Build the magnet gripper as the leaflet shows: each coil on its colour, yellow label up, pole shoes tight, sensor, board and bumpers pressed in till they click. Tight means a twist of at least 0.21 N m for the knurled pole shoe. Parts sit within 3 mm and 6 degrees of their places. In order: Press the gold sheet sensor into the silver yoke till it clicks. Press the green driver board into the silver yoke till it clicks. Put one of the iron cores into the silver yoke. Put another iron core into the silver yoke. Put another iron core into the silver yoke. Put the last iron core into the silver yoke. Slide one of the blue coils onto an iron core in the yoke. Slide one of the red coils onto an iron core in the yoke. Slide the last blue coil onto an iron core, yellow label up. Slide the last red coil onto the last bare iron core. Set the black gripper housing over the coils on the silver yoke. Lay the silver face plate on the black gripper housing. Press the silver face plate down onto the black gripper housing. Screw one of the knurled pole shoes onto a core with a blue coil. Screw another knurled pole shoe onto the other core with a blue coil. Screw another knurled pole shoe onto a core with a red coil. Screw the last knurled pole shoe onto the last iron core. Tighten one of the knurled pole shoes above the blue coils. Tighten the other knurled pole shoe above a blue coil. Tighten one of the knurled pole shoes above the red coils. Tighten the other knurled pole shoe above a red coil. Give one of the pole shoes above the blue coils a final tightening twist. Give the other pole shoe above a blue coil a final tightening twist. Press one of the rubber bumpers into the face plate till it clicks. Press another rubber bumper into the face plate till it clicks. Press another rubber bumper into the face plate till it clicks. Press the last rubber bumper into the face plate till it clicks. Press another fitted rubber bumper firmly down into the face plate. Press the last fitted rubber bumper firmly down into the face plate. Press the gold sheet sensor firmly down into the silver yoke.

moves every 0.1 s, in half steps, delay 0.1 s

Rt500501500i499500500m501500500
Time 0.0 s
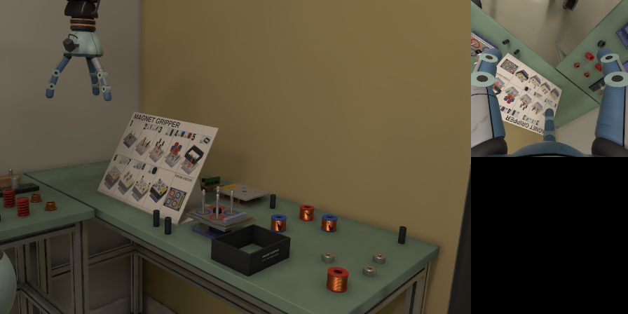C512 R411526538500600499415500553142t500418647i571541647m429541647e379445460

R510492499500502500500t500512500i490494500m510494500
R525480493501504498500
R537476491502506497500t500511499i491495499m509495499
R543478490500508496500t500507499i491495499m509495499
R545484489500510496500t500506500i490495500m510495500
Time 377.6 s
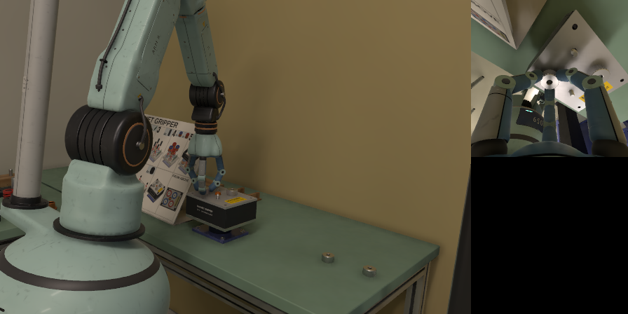C512 R487586545500600500570500429023t500480647i517510646m483510647e470454495

R500500500500610500500
R500500500500612500500
R500500500500602500500
R501500498500562500500
R501498498500522500500
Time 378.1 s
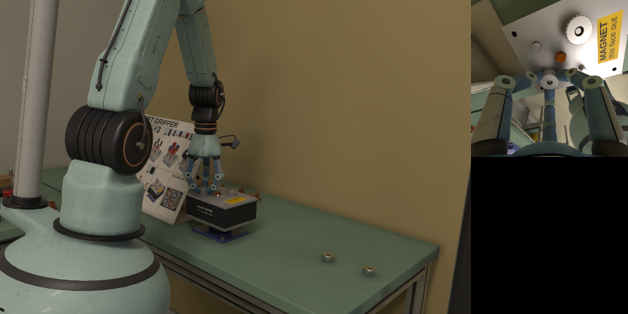C512 R487586545500600500491500400023t500480647i517510646m483510647e470454495

hold
hold
R500500500500498500500t500510496i487494494m512491494
Rt500504498i496498498m504497498
R500498500500496500500t500499500i501500500m499501500
R500498500500486500500t500497500i503501500m497502500
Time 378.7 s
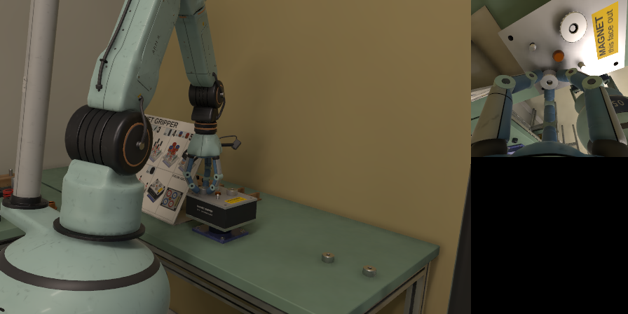C512 R487586545500600500487500401024t500480647i517510646m482510647e470454495

R500498500500448500500t500495500i504502500m496502500
R500496500500410500500
R502496501500392500500
R503498499499390497500
R501500498499390497500
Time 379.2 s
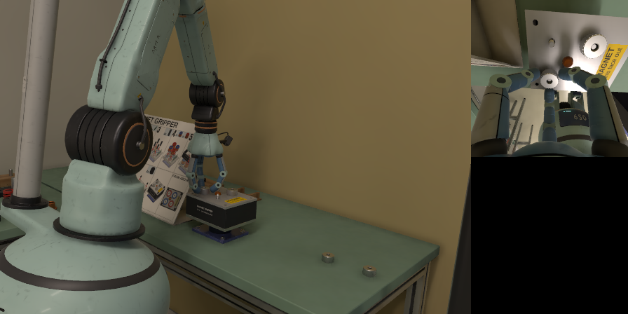C512 R487585545499600500544500410034t500474647i521512646m478512647e469454494

R498500499500390500500
R500500500500390500500
R502500501498390499500
R500500500498390499500
R500500500500388500500
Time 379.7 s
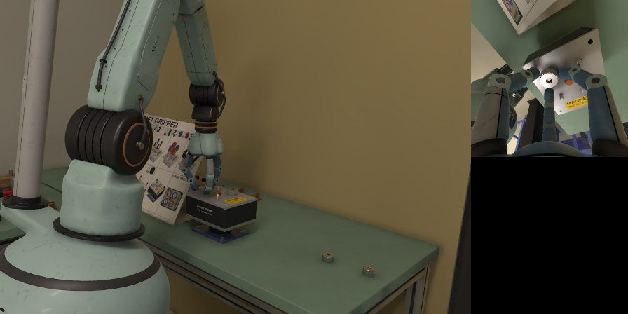C512 R487585545500600500600500493034t500474647i522512647m478512647e469454494

R500500500500388500500
R500500500500390500500
R500500500501388498500
R500500500499390497500
R500500500498390499500
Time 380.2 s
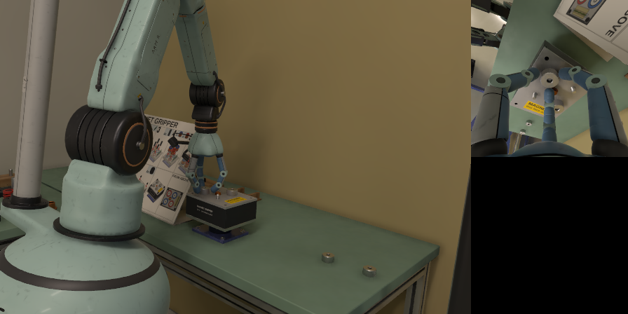C512 R487585545500600500546500589034t500474647i522512647m478512647e469454494

R500500500498390499500
R500500500500390500500
R500500500500388500500
R500500500499390497500
R500500500499390497500
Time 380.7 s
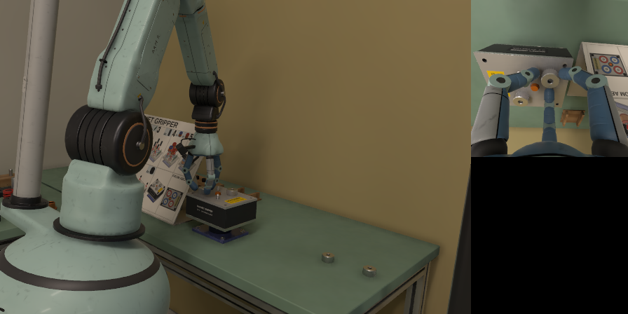C512 R487585545500600500446500584034t500474647i522512647m478512647e469454494

R500500500500390500500
R500500500500390500500
R500500500501390498500
R500500500499388497500
R500502500498390499500
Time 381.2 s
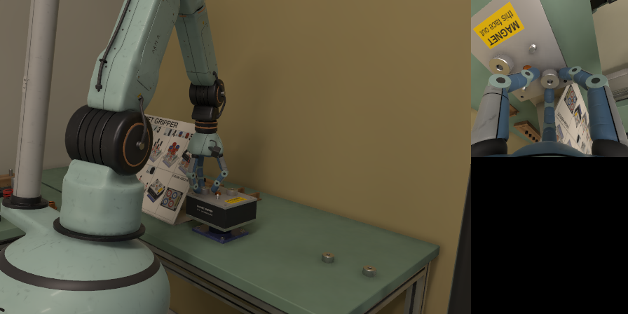C512 R487585545500600501400500506034t500474647i522512647m478512647e469454494

R500504500498390499500
R500504500501390498500
R500502500500398500500
R500500500500436500500
hold
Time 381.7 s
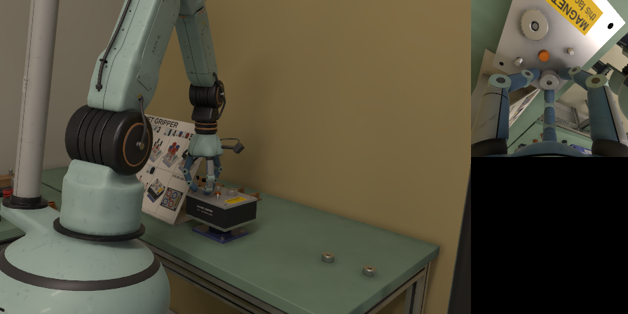C512 R487586545500600500448500414034t500474647i522512647m478512647e470454495

hold
R500500500500500500500
hold
Rt500506500i496498500m506497500
hold
R500500500500502500500t500506499i496498500
Rt500504500i496498500m501500499
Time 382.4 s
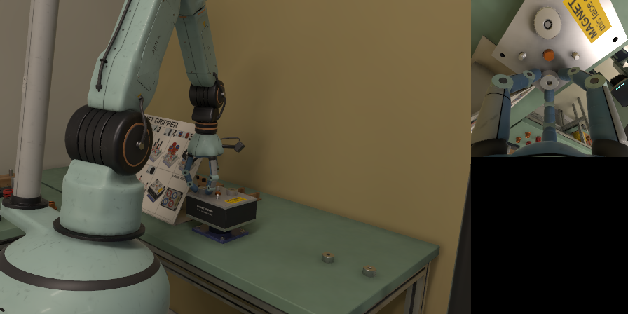C512 R487586545500600500452500412027t500479647i519511647m481511648e470454495

R500500500500504500500t500501500i496498500
R500500500500506500500t500504498i497498498m506496497
R500500500500514500500t500508496i491495495m513492494
R500500500500552500500t500511495i489494494m516490493
R500500500500590500500m514491494
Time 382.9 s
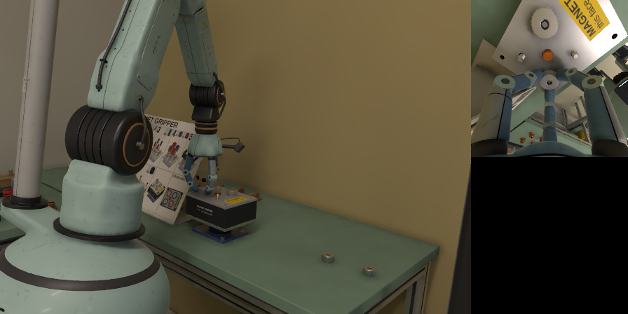C512 R487586545500600500442500418024t500480647i518509646m482511647e470454495

R501500498502608501500i487494494m514490493
R503500499502610501500t500511495i485494493m515489492
R502500501499610502500t500513494i484493492m517488491
R500500500499610502500i483492491m518488490
R500500500500612500500
